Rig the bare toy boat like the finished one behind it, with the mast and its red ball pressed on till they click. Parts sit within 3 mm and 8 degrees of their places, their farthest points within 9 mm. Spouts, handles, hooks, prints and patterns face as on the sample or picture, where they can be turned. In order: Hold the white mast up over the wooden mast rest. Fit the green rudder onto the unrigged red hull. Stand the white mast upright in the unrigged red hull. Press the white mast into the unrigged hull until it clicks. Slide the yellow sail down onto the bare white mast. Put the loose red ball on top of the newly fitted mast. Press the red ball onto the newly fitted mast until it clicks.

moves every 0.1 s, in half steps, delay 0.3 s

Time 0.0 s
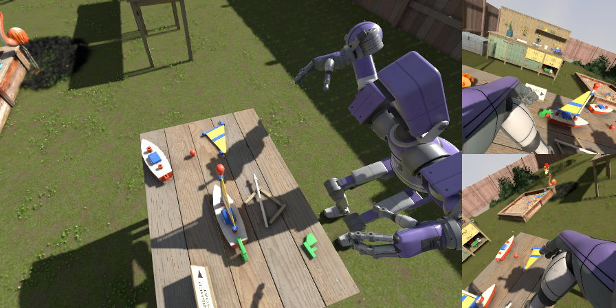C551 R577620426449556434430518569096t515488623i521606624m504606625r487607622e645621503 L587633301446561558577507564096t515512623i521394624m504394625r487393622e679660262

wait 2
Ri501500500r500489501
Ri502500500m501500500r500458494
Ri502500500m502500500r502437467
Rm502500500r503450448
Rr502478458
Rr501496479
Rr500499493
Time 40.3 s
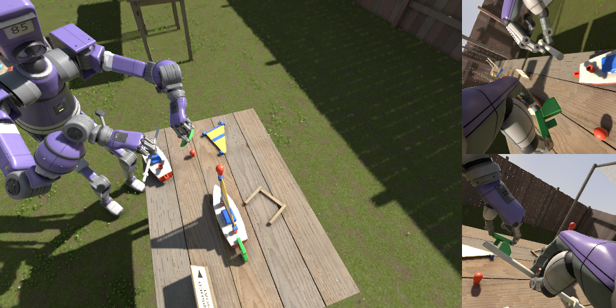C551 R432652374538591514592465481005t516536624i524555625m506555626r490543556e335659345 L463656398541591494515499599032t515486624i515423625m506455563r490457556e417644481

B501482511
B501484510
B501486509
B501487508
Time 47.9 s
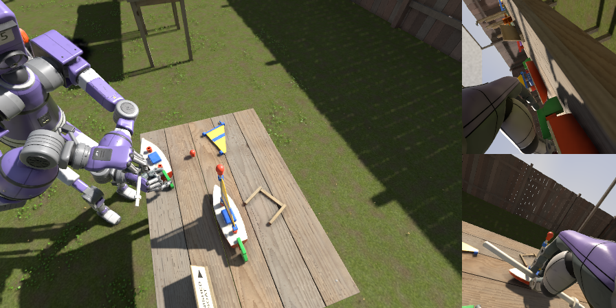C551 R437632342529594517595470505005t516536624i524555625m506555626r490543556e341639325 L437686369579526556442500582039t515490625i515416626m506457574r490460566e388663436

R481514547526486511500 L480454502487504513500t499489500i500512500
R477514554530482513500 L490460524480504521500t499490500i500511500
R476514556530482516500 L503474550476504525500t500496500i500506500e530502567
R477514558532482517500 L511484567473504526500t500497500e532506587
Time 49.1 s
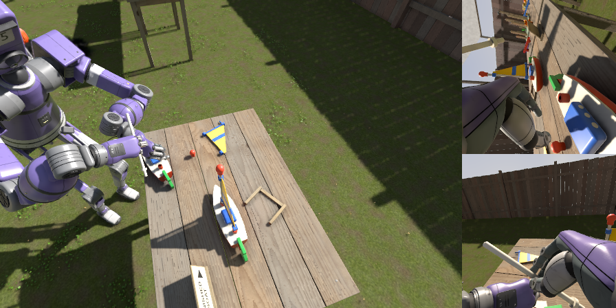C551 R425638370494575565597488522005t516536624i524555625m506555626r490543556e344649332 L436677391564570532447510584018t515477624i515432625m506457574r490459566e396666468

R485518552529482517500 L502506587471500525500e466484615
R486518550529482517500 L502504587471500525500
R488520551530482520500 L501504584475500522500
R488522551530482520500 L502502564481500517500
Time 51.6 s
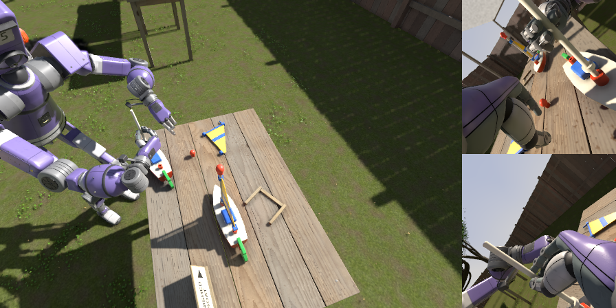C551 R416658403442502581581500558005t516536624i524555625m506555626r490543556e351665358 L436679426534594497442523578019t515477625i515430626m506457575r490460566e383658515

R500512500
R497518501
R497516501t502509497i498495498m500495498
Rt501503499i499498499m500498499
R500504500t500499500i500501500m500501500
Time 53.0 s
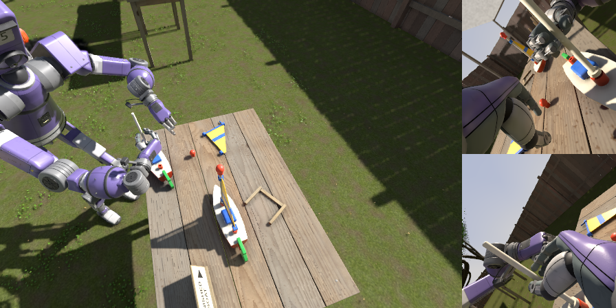C551 R415661403442503581581500558016t515530624i524561625m507562626r490542557e351666358 L436679426534594497442523578019t515477625i515430626m506457575r490460566e383658515

Rr500499503
hold
hold
R500482500
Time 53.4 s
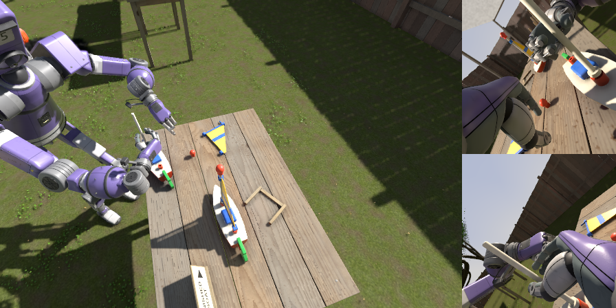C551 R415661403442502581581500558021t515528624i524565625m507565626r490541564e351666358 L436679426534594497442523578019t515477625i515430626m506457575r490460566e383658515

R498460499
R498426499
R498406499e509478482
R500396500
R498400499
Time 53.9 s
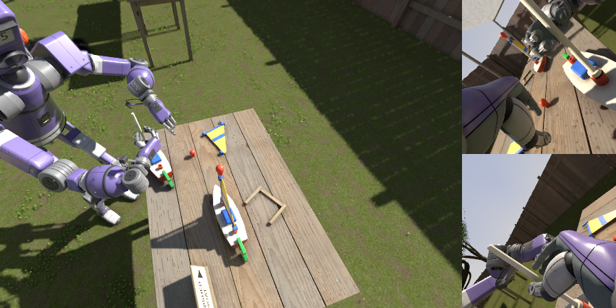C551 R415657403442502581581500558021t515528624i524565625m507565626r490540566e351666358 L436679426534594497442523578019t515477625i515430626m506457575r490460566e383658515

R493418496e510474480
R488438493e499480471
R484472488500500500500
R482500487
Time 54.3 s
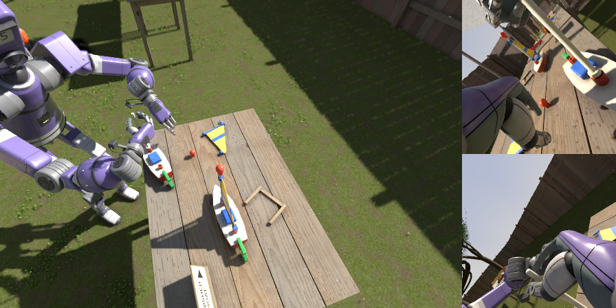C551 R415638403442503581581500558021t515528624i524565625m507565626r490540566e353660355 L436679426534594497442523578019t515477625i515430626m506457575r490460566e383658515

R489514491
R496514495
R500514500
R500518500
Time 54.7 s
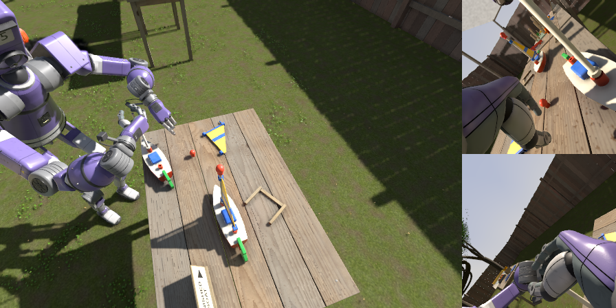C551 R412630401442503581581500558021t515528624i524565625m507565626r490540566e352659350 L436679426534594497442523578019t515477625i515430626m506457575r490460566e383658515

R500520500m499499499
R502524501
R502524501
Rm498497499
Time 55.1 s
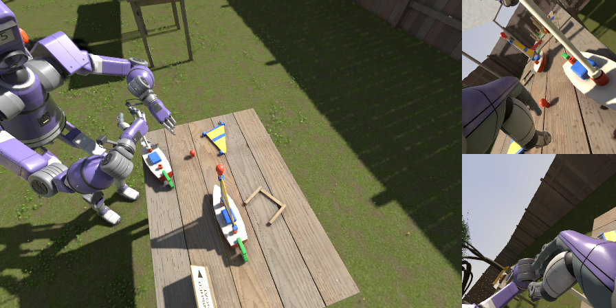C551 R411632401442503581581500558022t515528624i524565625m508566626r490540566e351660350 L436679426534594497442523578019t515477625i515430626m506457575r490460566e383658515

Rm496496499
hold
R503520502m495495498 L504502500
R503512502m496494498 L512502503504498500500
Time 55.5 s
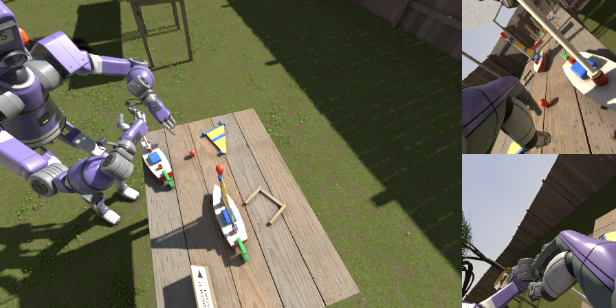C551 R411633400442502581581498558023t515528624i524565625m509568626r490540566e350661350 L436679426534594497442523578019t515477625i515430626m506457575r490460566e383658515

R503500502t500499500i500502500m496495498 L527502505507498500500
R502476501m496496498 L555502509514498499500
R500452500495500501500 L580500518519500500500
R486434492491504492500m499499500 L597500521523500500500
R473432486486506485500m502503501e491470457 L601502523524498498500
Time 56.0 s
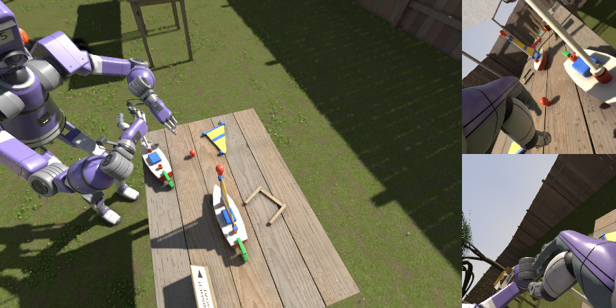C551 R411632401442502581581498558022t515528624i524565625m506565625r490540566e351661350 L438679426534594500442521578019t515477625i515430626m506457575r490460566e384658514

R456442488485508482500e478476443 L594514521524498498500
R449454493487506483500m502503501e474486450 L583526521523498497500
R458474500491504488500 L550532514515498498500
R475482503495502492500 L523528509508500498500
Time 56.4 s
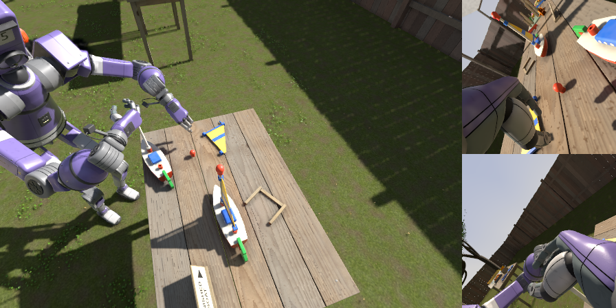C551 R409621400444510582583498556023t515528624i524567625m504564624r490540566e351656346 L457680431534593514441509580019t515477625i515430626m506457575r490460566e391656506

L507516504504500498500
hold
R500500500500500500500
hold
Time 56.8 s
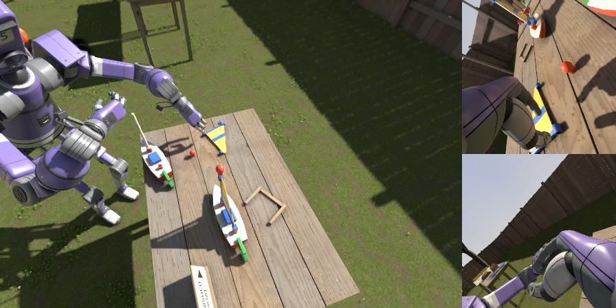C551 R401615399448521583584495554024t515528624i524567625m506566625r490540566e347654339 L468684434535590525440501580019t515477625i515430626m506457575r490460566e395655500

hold
L500506500
L502514501
L502526504
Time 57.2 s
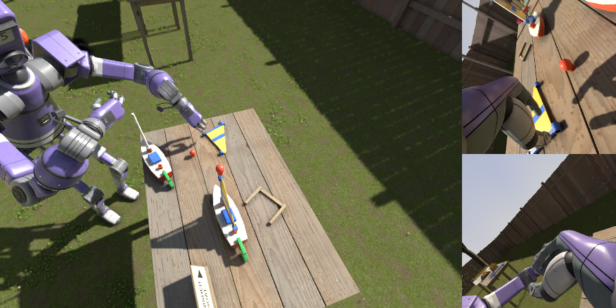C551 R400614399449522583584494554024t515528624i524567625m506567625r490540566e347654339 L469685434535590526441500580019t515477625i515430626m506457575r490460566e395656500

L504532505501498503500
L506536506
L507534504
L505528503
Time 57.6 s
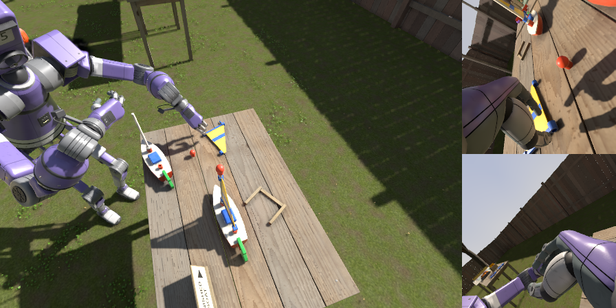C551 R400614399449522583584494554024t515528624i524567625m506567625r490540566e347654339 L469688435536590526440500580019t515477625i515430626m506457575r490460566e394657500

L503518502
L502508501
hold
hold
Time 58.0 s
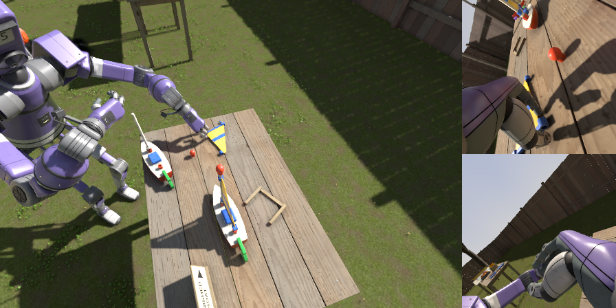C551 R400614399449522583584494554024t515528624i524567625m506567625r490540566e347654339 L470695436534590527440499580019t515477625i515430626m506457575r490460566e393659500

Lt500493500i500506500
hold
Lt500493500i500507500
Lt500494499i500507499
Lt500494499i501508499
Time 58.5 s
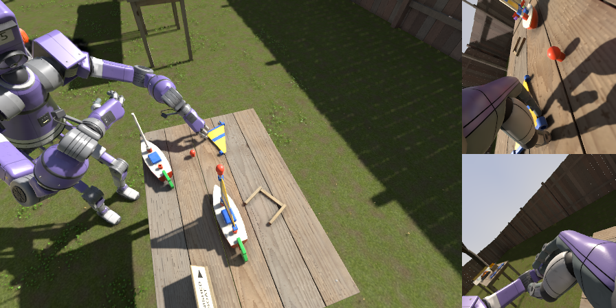C551 R400614399449522583584494554024t515528624i524567625m506567625r490540566e347654339 L470696436534590526440500580018t515476625i515430626m506457575r490460566e393659500

Lt500495500i501507500
hold
Lt500496500i501507500
Lt500495498i501507497m500500499r500500499
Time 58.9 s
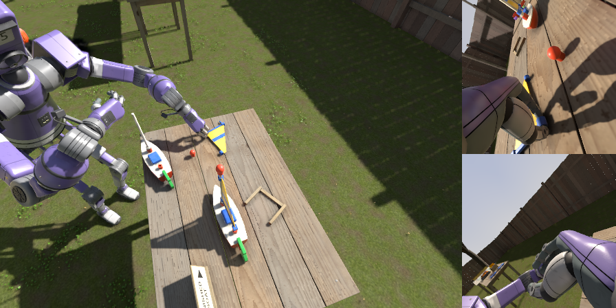C551 R400614399449522583584494554024t515528624i524567625m506567625r490540566e347654339 L470696436534590526440500580004t515466624i515439626m506457575r490460566e393659500

Lt501488495i502515494m500500497r500500497
Lt502480492i504521491
Lt502479492i504520492m500500497r500500497
Lm500500497r500500497
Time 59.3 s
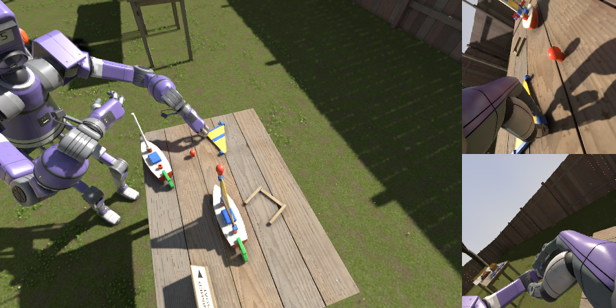C551 R400614399449522583584494554024t515528624i524567625m506567625r490540566e347654339 L470696436534590526440500580001t515465625i516442626m506457574r490460566e393659500

Lm500500497r500500497
Lt498480492m500500497r500500497
Lm500500497r500500497
hold
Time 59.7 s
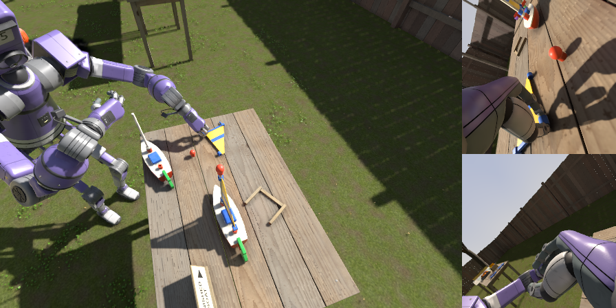C551 R400614399449522583584494554024t515528624i524567625m506567625r490540566e347654339 L470695436535590526440500580000t519464624i522444625m506457571r490460562e393659500

R505500496500502500500 L497500501m500500497r500499498
R509498489500504500500 L497488501
R520492475500508500500 L498462499t499479492m500500497r500499498
R535486458498512499500 L499430497
R548482443498518499500 L498414499496504502500
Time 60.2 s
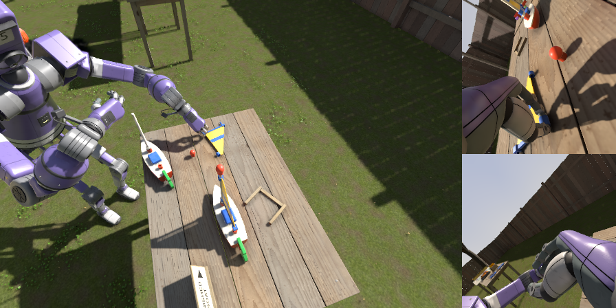C551 R400614399449522583584494553024t515528624i524567625m506567625r490540566e347654339 L470695436535590526439500580000t519465624i523445625m506457566r490459558e393659500

R555480435498522499500 L497416501489510507500t504480492i496517492m500498499r499498499
R556478433500522500500 L492426502481516512500t507487496i495512495
R556478433500522500500 L484438500476520516500t508489497i496510496e504470521
R553480434498522499500 L478446498475522518500t507492498i499506498
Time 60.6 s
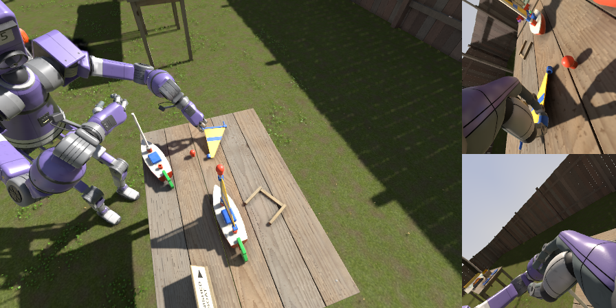C551 R407612391456522587588494546024t515528624i524567625m506567625r490540566e348649337 L470683436534591525440500580000t513462623i524446625m506456563r490458556e395655500

R550480439498520499500 L474448496474522517500t505488496i500508497
R539484454498516499500 L471450494473522519500t502490497i500506498
R527490470500512500500 L466452494473522519500
R514496485 L465454493473522519500t500489496i501509497
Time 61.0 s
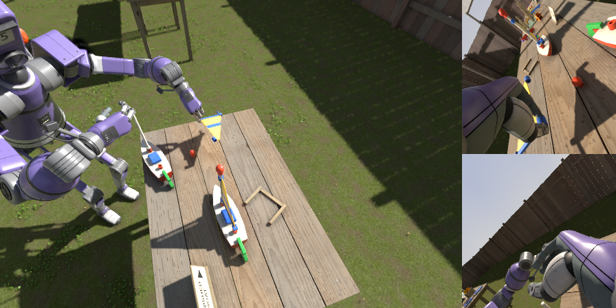C551 R418608379468523592594494534024t515528624i524567625m506567625r490540566e350641334 L467671435528595510449506586000t517464624i517444625m506455563r489457555e396649504

R506498494 L464458490474522517500t500487495i502512496
L464460490474522520500t500485494i502514495
R500500500 L464460490474522520500t500487496i502512496
L464460490473520519500t500492497i501508497
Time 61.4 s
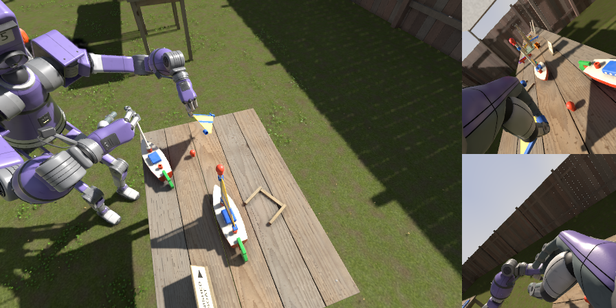C551 R425605371478523595597494524024t515528624i524567625m506567625r490540566e351635334 L459660433514598485463519591000t519464624i516443625m506455563r489457555e395648506

L462462486474520517500
L462464486474522517500t500491497i501509497
L463464485473522519500i501507498
L463464485473522519500
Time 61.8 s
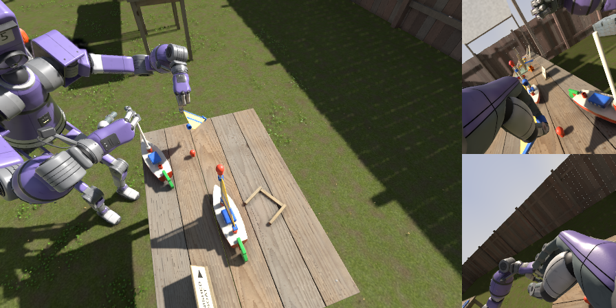C551 R426605370478523595597494524024t515528624i524567625m506567625r490540566e351635334 L451652430498594466474532591000t518463624i516443625m506455563r489457555e395648506

L462464482475522518500t500492497
L462464482474522517500i501508497
L463466480473522519500
L463468480473522519500
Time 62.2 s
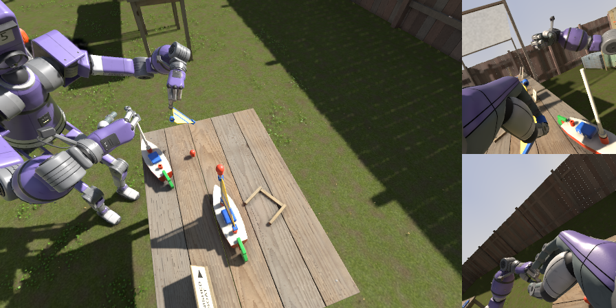C551 R425605370478523595597494524024t515528624i524567625m506567625r490540566e351635334 L444645427483586453482544588000t518464624i516442625m506455563r489457555e396651503

L462466477473524519500
L464468474474522517500
L465468472474522517500t499491498
L466470471473522519500e503518464
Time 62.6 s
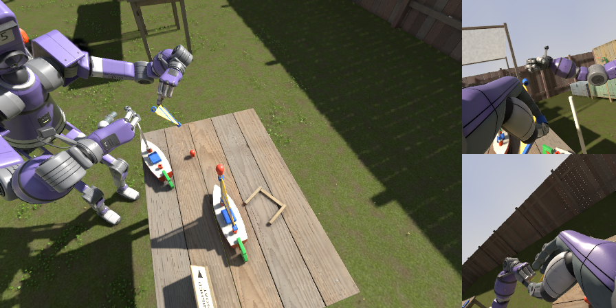C551 R425605370478523595597494524024t515528624i524567625m506567625r490540566e351635334 L435637423464573442489558580000t517464623i516443625m506455563r489457555e396654498

L468470467474522520500
L471470462474522520500
L476472458474522517500
L485476454475520515500
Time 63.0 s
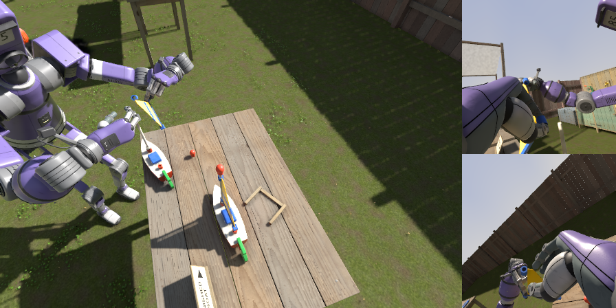C551 R425605370478523595597494524024t515528624i524567625m506567625r490540566e351635334 L426629417444554437493573568000t517464624i516443625m506455563r489457555e397658491

L495480450477518514500
L503486453483514513500
L506492462
L504494477
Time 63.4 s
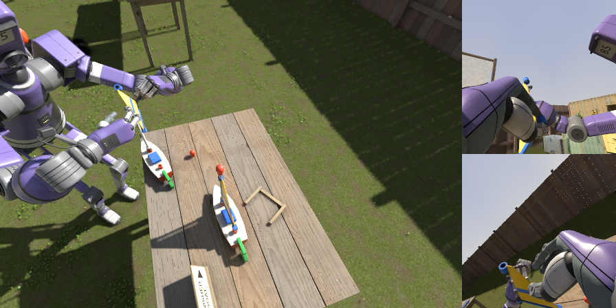C551 R425605370478523595597494524024t515528624i524567625m506567625r490540566e351635334 L421623410431536438493582556000t517464624i516442625m506455563r489457555e398661479

hold
hold
hold
R500506500503502502500
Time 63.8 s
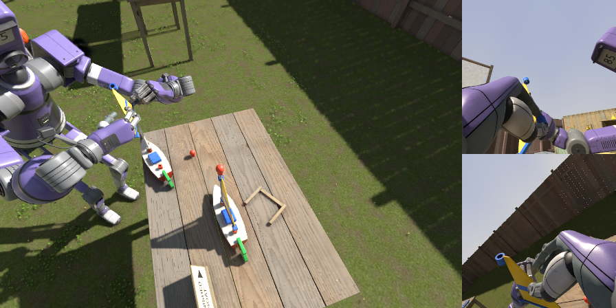C551 R426605370478523595597494524024t515528624i524567625m506567625r490540566e351635334 L421620401423525441491587549000t517464624i516442625m506455563r489457555e399661470

R499514497509502505500 L500500500498500499500
R500526493515504509500
R499530495519506511500 Lt498491497
R496526514515506509500
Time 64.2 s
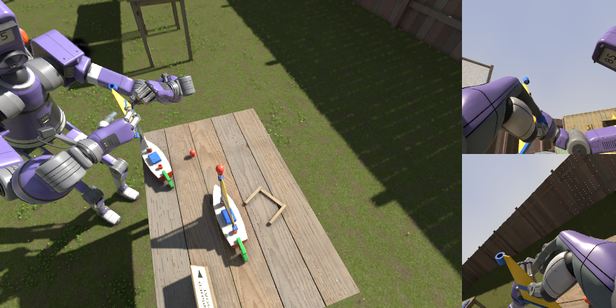C551 R426605370478523595597495524024t515528624i524567625m506567625r490540566e351636334 L421619400424525441491587549000t517464624i516442625m506455563r489457555e399660470

R492512537510504506500
R491506546
R492504542e492520502
R494502529e496510500
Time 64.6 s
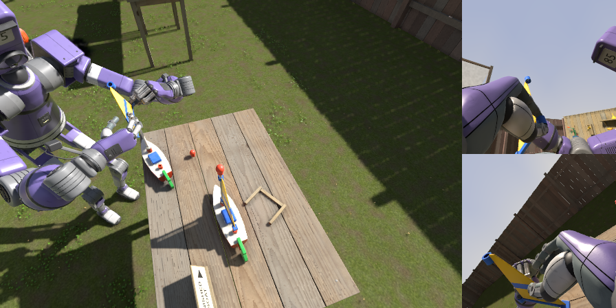C551 R425610371480510598598499520024t515528624i524567625m506567625r490540566e348644334 L421619400424525441491587548000t515463624i516442625m506455563r489457555e399661470

R495500520e497506501
R498502511e499504502
hold
R500502500
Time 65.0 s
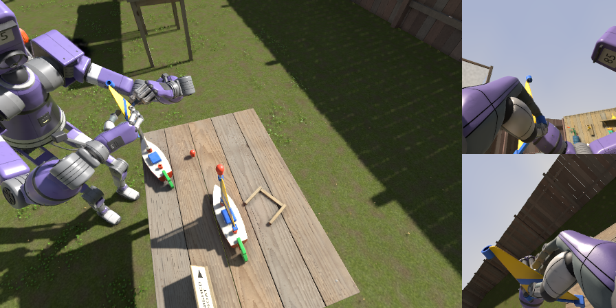C551 R424611378481508598598499519024t515528624i524567625m506567625r490540566e347649334 L421619400424525441491587548000t515463624i516442625m506455563r489457555e399660470

Rt500502500i500497500m500498500
Rt500505500i500495500m500495500
Ri500495500
Rt500504500i500495500m500495500
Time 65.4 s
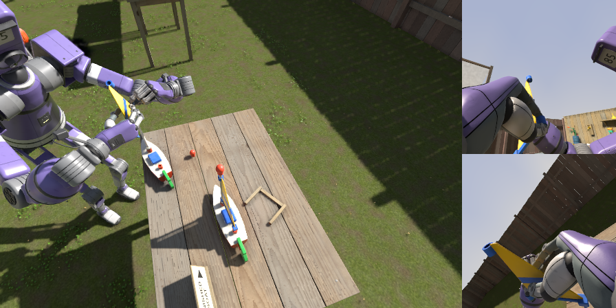C551 R423611380481508598598499519024t515528624i524567625m506567625r490540566e346650335 L421619400424525441491587548000t515463624i516442625m506455563r489457555e399660470

Rt500504500i500495500m500495500
Ri500495500m500495500
Rt499504500i500494500m500495500 Lt501491497
Rt499504500i500494500m500495500
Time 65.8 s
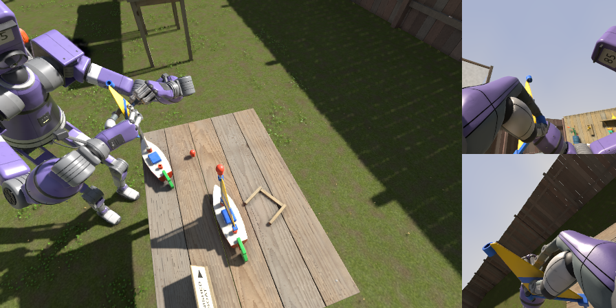C551 R423611380481508598598499519015t516532624i524562625m506562625r490540566e346650335 L421619400424525441491587548000t515463624i516442625m506455563r489457555e399660470

Rt500504500i500494500m500495500
Rt500504500m500495500
Rt500503499i499497499m500499499
Rt501511496i498494497m500496497r500500498
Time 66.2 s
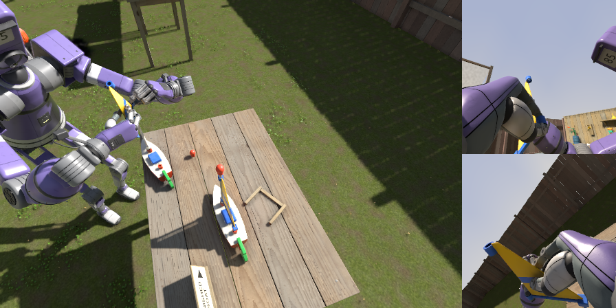C551 R423611380481508598598499519005t515536624i524555626m506556625r490540566e346650335 L421619400424525441491587548000t515463624i516442625m506455563r489457555e399660470

Rt502519492i497491496m499493495r500500497
Rt503521491i497490495m499491495
Ri497489496r500500497
Rm499491495r500500497
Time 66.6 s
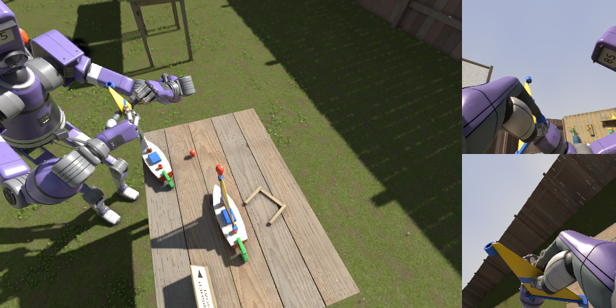C551 R423611380481508598598499519000t515538625i524552626m506553625r490540566e346650335 L421619400424525441491587548000t516463624i516442625m506455563r489457555e399660470

hold
Ri498489495r500501497
hold
Lt500494498i501506498
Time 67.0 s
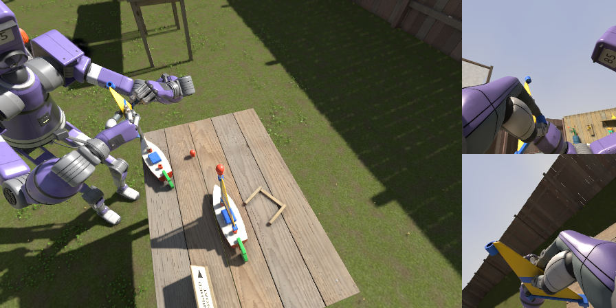C551 R423611380481508598598499519000t515540624i523552626m506552625r490540561e346650335 L421619400424525441491587548000t516463624i516442625m506455563r489457555e399660470

Rr500501498 Lt500498499i500502499
Lt500501500i500499500
Lt500501500i500499500
Rt503519492m500491496r500501499 Lt500502500i500498500
Lt500503500i500498500
Lt500507500i499494500m500500502r500501502
Lt500507500i499494500m500499504r500501505
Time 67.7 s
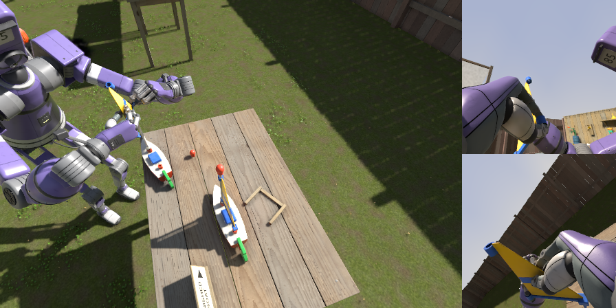C551 R423611380481508598598499519000t514540624i524551625m505552625r490542557e346650335 L421619400424525441491587548002t516464624i516440625m506455563r489457555e399660470

Lm500501505
Lt500503500i500497500m500502507r501501505
Lm500502506r501501505
Lm500499503r500501504
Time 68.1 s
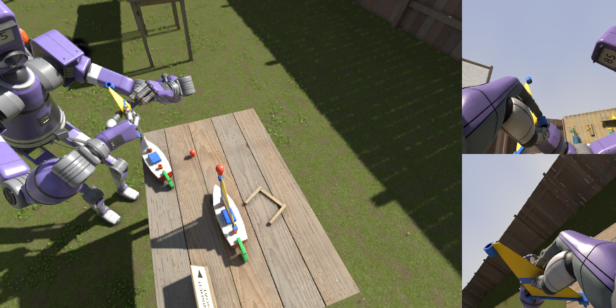C551 R423611380481508598598499519000t514540624i524551625m506552625r490543556e346650335 L421619400424525441491587548012t515471624i515434625m506454565r489458559e399660470

Lt500501501m500500502r500501503
Lm500500502r500501502
Lm500501503
L502500501
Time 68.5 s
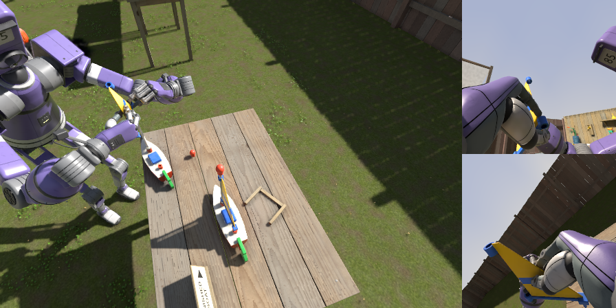C551 R423611380481508598598499519000t514540624i524551625m506552625r490543556e346650335 L421619400424525441491587548015t515474624i515432625m506456572r490459565e399660470

L509498508
L519494516
R500498504496496500500 L532490524504498498500
R499498509492492498500 L543488530509494493500
R499494518484488495500 L546494525515488486500
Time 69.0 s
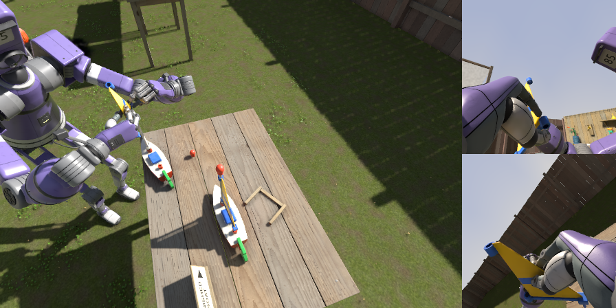C551 R423611380481508598598499519000t514540624i524551625m506552625r490543556e346650335 L422619401424525441491587548015t515474625i515432625m506457574r490460566e399660470

R499492525477484491500 L545506515520484482500
R499490530473482491500 L540514503522482478500
R499488530471482490500 L540520496522480478500
R498488531471482490500 L537524492522480478500
